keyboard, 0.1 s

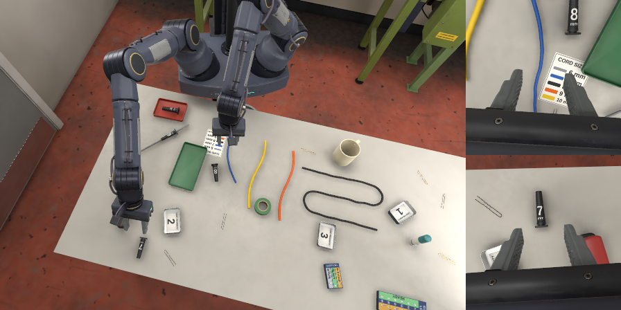R -264 1002 204, -7 91 -42, -99 0 16, 50. L 30 999 523, 0 100 -6, -100 0 0, 50. Base. Camera 1117, 4 90 42, 100 -5 0

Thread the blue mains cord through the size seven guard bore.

R> f3 s1 L> f3 w1
